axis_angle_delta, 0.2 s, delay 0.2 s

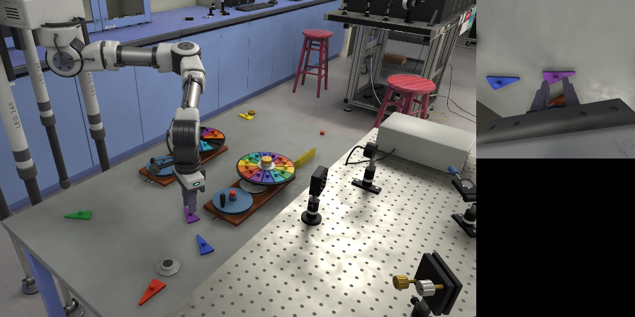R 740 -114 43, 0 0 -100, -83 56 0, 26. Base. Camera 1212 -791 693, -37 77 -52, 89 45 2

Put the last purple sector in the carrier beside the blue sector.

position: 0.0 0.0 -1.8
base: 0.0 0.0 0.0
